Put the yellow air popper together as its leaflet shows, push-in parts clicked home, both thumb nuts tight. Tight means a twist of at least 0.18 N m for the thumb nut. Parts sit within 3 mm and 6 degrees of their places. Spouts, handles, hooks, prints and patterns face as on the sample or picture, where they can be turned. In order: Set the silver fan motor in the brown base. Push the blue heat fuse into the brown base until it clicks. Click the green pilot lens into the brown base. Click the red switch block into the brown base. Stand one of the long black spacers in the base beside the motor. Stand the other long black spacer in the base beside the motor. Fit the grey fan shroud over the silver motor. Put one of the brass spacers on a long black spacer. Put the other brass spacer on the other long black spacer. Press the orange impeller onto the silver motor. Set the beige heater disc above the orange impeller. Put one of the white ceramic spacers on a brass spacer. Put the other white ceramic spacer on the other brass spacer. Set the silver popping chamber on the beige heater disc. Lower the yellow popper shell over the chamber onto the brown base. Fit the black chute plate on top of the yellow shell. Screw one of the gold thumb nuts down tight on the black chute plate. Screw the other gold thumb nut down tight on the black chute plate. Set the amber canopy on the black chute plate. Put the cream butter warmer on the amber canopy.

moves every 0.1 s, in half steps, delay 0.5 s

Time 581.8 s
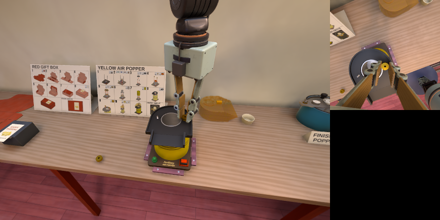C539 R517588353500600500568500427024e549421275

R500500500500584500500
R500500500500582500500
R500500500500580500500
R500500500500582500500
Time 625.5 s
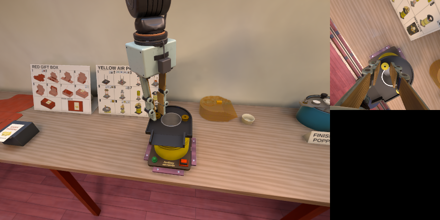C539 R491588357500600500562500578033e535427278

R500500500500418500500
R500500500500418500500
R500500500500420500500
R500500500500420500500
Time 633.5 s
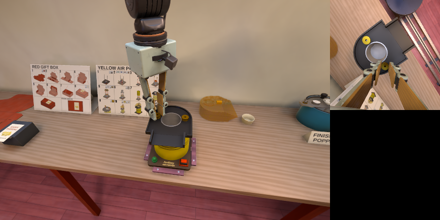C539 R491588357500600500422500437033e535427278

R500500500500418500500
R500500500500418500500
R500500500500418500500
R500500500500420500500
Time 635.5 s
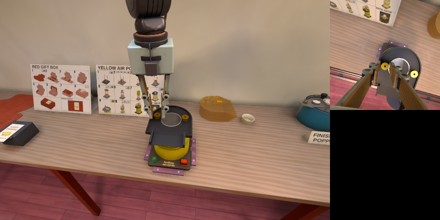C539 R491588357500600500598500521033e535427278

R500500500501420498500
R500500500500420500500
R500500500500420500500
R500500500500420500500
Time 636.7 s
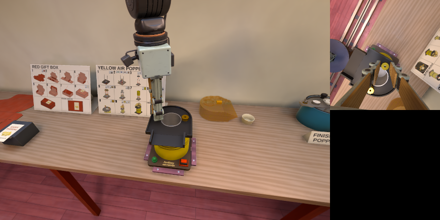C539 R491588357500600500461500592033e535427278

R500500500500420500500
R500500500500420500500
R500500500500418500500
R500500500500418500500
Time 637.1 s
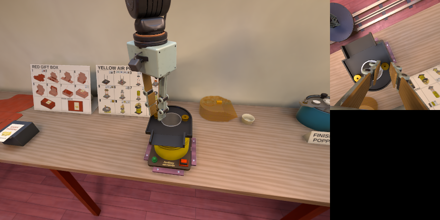C539 R491588357500600500412500547033e535427278

R500500500500438500500
R500500500500470500500
hold
hold
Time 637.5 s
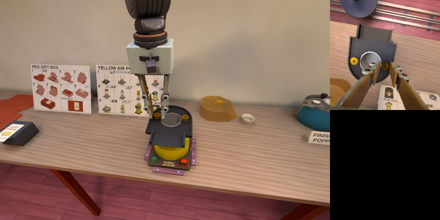C539 R491588357500600500400500495033e535427278

R500500500500502500467
hold
R500502500500500500500
hold
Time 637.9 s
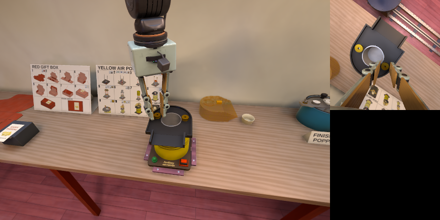C539 R491588357500600500405500467033e535427278

hold
hold
hold
hold
hold
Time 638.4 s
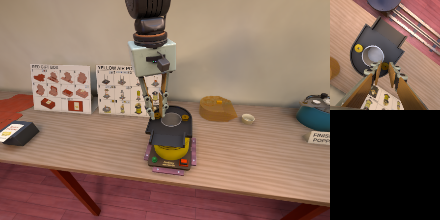C539 R491588357500600500405500467025e535427278

hold
R500500500500534500500
R500500500500568500500
R500500500500582500500
R500500500500582500500
R500500500500582500500
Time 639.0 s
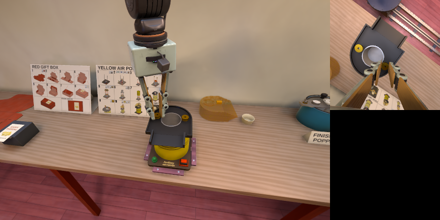C539 R491588357500600500405500470024e535427278

R500500500500580500500
R500500500500580500500
R500500500500582500500
R500500500500582500500
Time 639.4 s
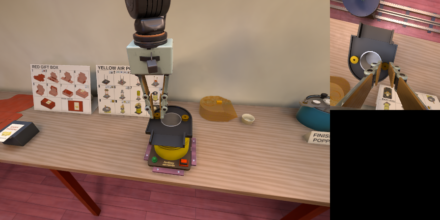C539 R491588357500600500405500530024e535427278

R500500500500582500500
R500500500500582500500
R500500500500582500500
R500500500500582500500
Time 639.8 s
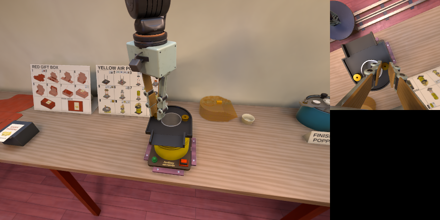C539 R491588357500600500439500579024e535427278

R500500500500582500500
R500500500500582500500
R500500500500580500500
R500500500500580500500
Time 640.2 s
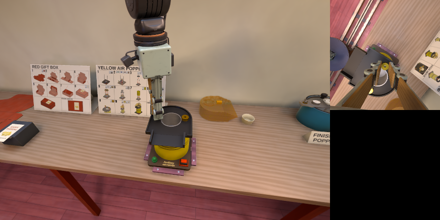C539 R491588357500600500496500600024e535427278

R500500500500582500500
R500500500500582500500
R500500500500582500500
R500500500500582500500
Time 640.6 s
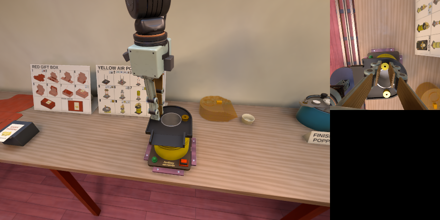C539 R491588357500600500554500584024e535427278

R500500500500582500500
R500500500500580500500
R500500500500580500500
R500500500500582500500
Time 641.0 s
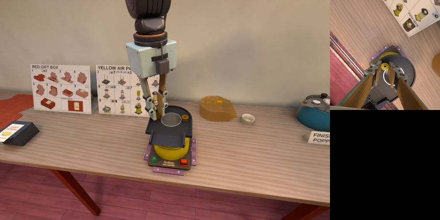C539 R491588357500600500589500545024e535427278

R500500500500582500500
R500500500500582500500
R500500500500582500500
R500500500500580500500
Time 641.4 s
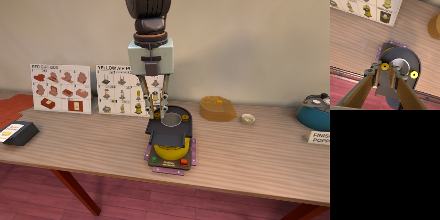C539 R491588357500600500599500486024e535427278

R500500500500580500500
R500500500500582500500
R500500500500582500500
R500500500500582500500
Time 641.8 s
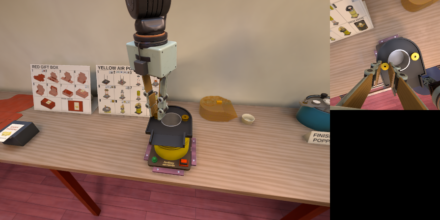C539 R491588357500600500572500431024e535427278

R500500500500582500500
R500500500500582500500
R500500500500582500500
R500500500500582500500
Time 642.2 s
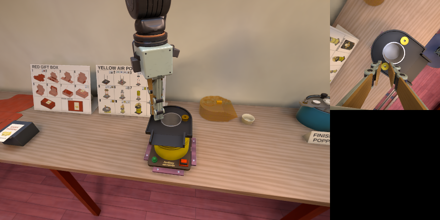C539 R491588357500600500520500402024e535427278

R500500500500570500500
R500500500500540500500
hold
hold
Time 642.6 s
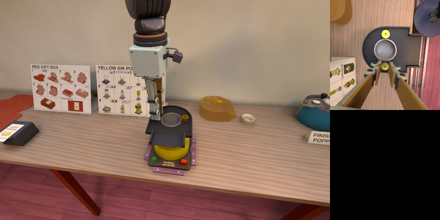C539 R491588357500600500453500412024e535427278

R500500500500500500510
R500500500500500500509
hold
hold
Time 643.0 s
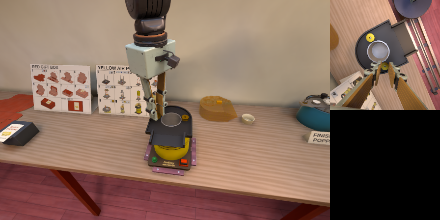C539 R491588357500600500432500427024e535427278

hold
R500500500500476500500
R500500500500442500500
R500500500500422500500
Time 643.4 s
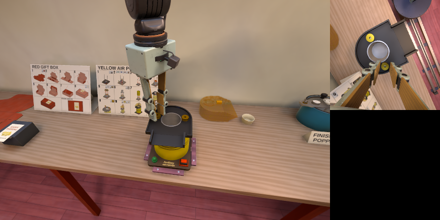C539 R491588357500600500432500427034e535427278

R500500500500418500500
R500500500500418500500
R500500500500418500500
R500500500500418500500
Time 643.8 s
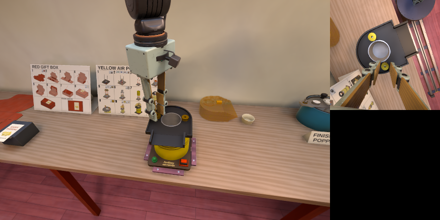C539 R491588357500600500448500415033e535427278

R500500500500418500500
R500500500500420500500
R500500500500420500500
R500500500500418500500
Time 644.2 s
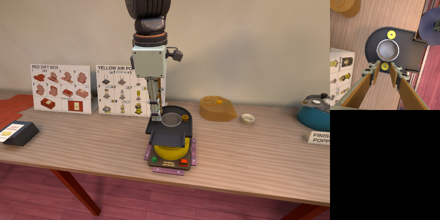C539 R491588357500600500507500400033e535427278

R500500500500418500500
R500500500500418500500
R500500500500420500500
R500500500500420500500
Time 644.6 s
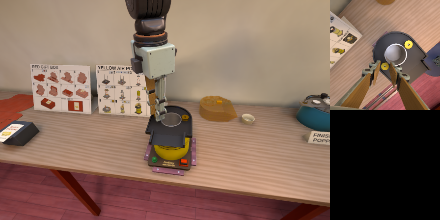C539 R491588357500600500563500422033e535427278

R500500500500418500500
R500500500500418500500
R500500500501418498500
R500500500501418498500
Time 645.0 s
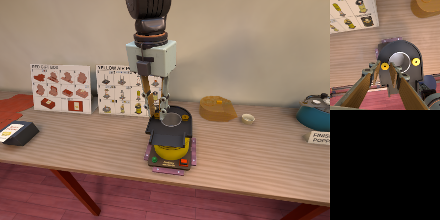C539 R491588357500600500598500480033e535427278

R500500500500418500500
R500500500500418500500
R500500500500418500500
R498500499500420500500
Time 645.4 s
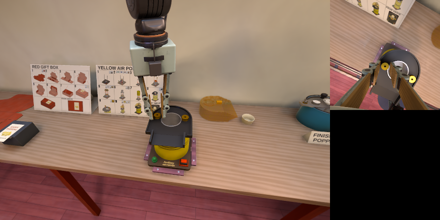C539 R491588357500600500595500533033e535427278

R500500500500420500500
R500500500500418500500
R500500500500418500500
R500500500500418500500
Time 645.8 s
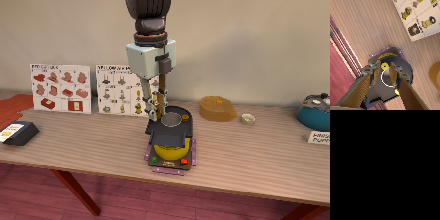C539 R491588356500600500552500586033e535427278

R500500500500418500500
R500500500500420500500
R500500500500420500500
R500500500500418500500
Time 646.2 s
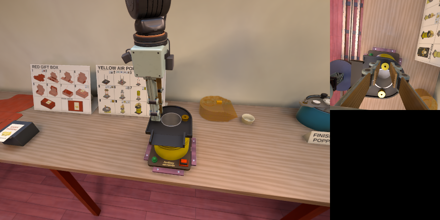C539 R491588356500600500501500600033e535427278

R500500500500418500500
R500500500500418500500
R500500500500420500500
R500500500500420500500
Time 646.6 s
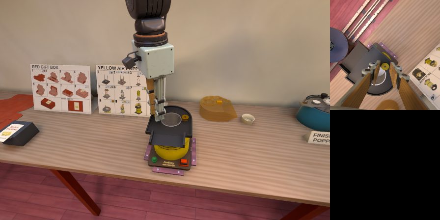C539 R491588356500600500437500578033e535427278

R500500500500418500500
R500500500500418500500
R500500500500422500500
R500500500500450500500
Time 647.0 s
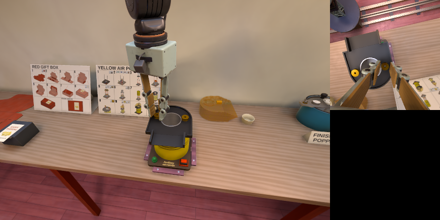C539 R491588356500600500406500535033e535427278

R500500500500482500500
hold
R500500500500500500467
hold
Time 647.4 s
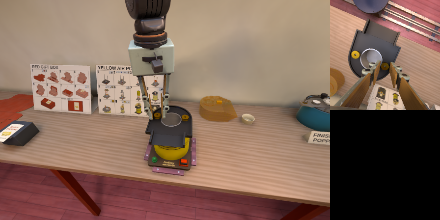C539 R491588356500600500403500475033e535427278

hold
hold
hold
hold
hold
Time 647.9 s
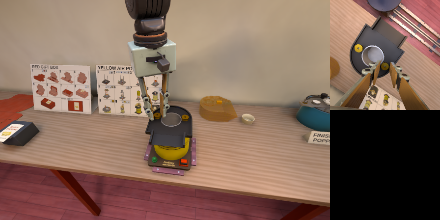C539 R491588356500600500406500467029e535427278

hold
R500500500500534500500
R500500500500568500500
R500500500500582500500
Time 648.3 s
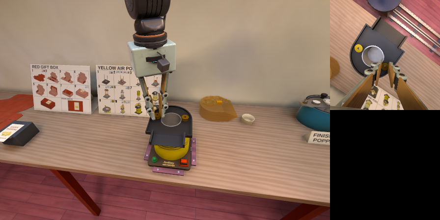C539 R491588357500600500406500467023e535427278

R500500500500582500500
R500500500500582500500
R500500500500582500500
R500500500500582500500
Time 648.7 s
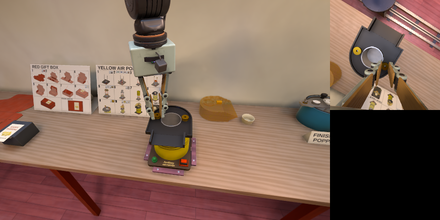C539 R491588357500600500400500499023e535427278

R500500500500582500500
R500500500500580500500
R500500500500580500500
R500500500500582500500
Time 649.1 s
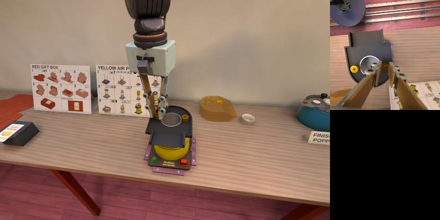C539 R491588357500600500418500557023e535427278

R500500500500582500500
R500500500500582500500
R500500500500582500500
R500500500500582500500
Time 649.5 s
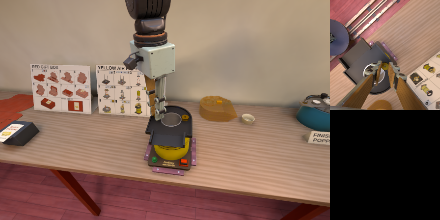C539 R491588357500600500465500594023e535427278

R500500500500582500500
R500500500500580500500
R500500500500582500500
R500500500500582500500
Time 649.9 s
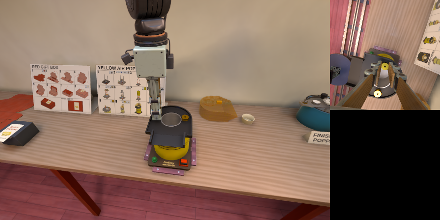C539 R491588357500600500526500597023e535427278

R500500500500582500500
R500500500500580500500
R500500500500582500500
R500500500500582500500
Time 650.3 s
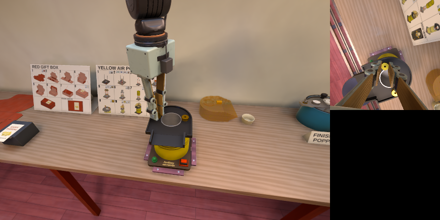C539 R491588357500600500572500570023e535427278

R500500500500582500500
R500500500500582500500
R500500500500582500500
R500500500500582500500
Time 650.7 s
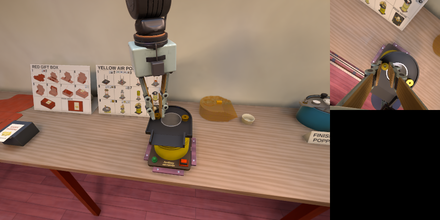C539 R491588357500600500600500508023e535427278

R500500500500580500500
R500500500500580500500
R500500500500582500500
R500500500500582500500
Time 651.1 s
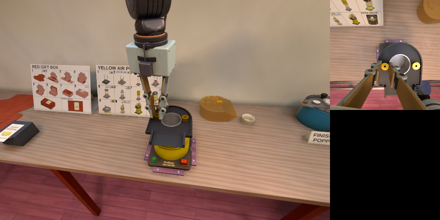C539 R491588357500600500590500456023e535427278

R500500500500582500500
R500500500500582500500
R500500500500582500500
R500500500500582500500
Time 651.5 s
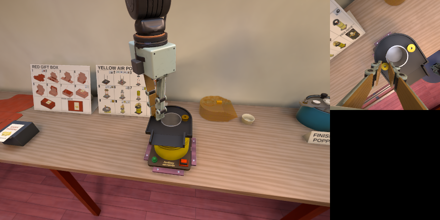C539 R491588357500600500542500409023e535427278

R500500500500582500500
R500500500500580500500
R500500500500570500500
R500500500500540500500
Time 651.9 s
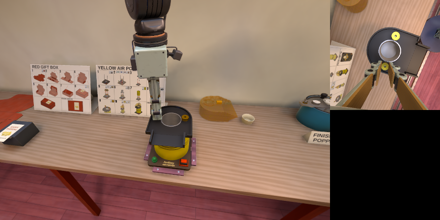C539 R491588357500600500489500401023e535427278

R500500500500514500500
hold
hold
R500500500500500500510
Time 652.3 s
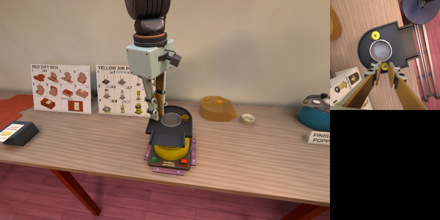C539 R491588357500600500436500423023e535427278

hold
hold
hold
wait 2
R500500500500488500500
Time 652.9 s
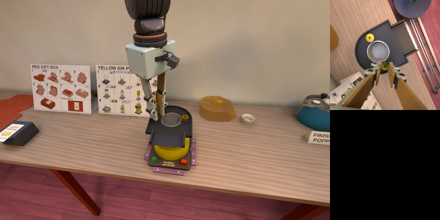C539 R491588357500600500432500427023e535427278

R500500500500458500500
R500500500500432500500
R500498500500420500500
R500500500500418500500
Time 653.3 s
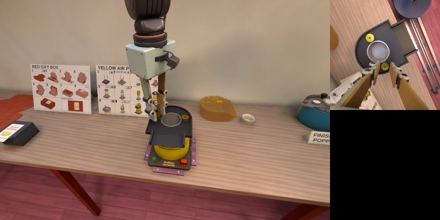C539 R491588357500600500432500427033e535427278

R500500500500418500500
R500500500500418500500
R500500500500420500500
R500500500500420500500
